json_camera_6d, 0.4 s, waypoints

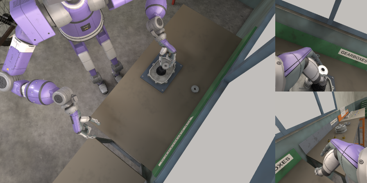R -202 185 905, 80 36 49, -27 93 -25, 30, tips 15 16 124, 15 77 126, 7 44 74, -10 40 66. L 157 -148 1039, -17 91 37, -98 -20 7, 20, tips 15 -22 124, 15 -69 126, 6 -45 63, -10 -44 56. Base. Camera 1081, -1 -27 -96
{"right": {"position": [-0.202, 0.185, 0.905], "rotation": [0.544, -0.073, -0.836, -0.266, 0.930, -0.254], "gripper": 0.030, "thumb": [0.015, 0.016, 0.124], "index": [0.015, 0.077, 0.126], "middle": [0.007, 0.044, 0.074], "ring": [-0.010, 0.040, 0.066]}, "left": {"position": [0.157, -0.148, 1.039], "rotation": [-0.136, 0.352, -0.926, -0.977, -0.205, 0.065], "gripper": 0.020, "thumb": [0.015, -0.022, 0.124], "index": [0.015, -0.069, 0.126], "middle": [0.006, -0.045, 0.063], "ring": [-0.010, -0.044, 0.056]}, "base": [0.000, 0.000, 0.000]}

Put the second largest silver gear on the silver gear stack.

{"right": {"position": [-0.202, 0.186, 0.905], "rotation": [0.543, -0.075, -0.837, -0.261, 0.932, -0.253], "gripper": 0.029, "thumb": [0.015, 0.016, 0.124], "index": [0.015, 0.077, 0.126], "middle": [0.007, 0.044, 0.073], "ring": [-0.010, 0.040, 0.065]}, "left": {"position": [0.165, -0.177, 1.051], "rotation": [-0.127, 0.353, -0.927, -0.979, -0.194, 0.060], "gripper": 0.005, "thumb": [0.016, -0.035, 0.121], "index": [0.017, -0.057, 0.122], "middle": [0.006, -0.045, 0.064], "ring": [-0.010, -0.044, 0.056]}, "base": [0.000, 0.000, 0.000]}
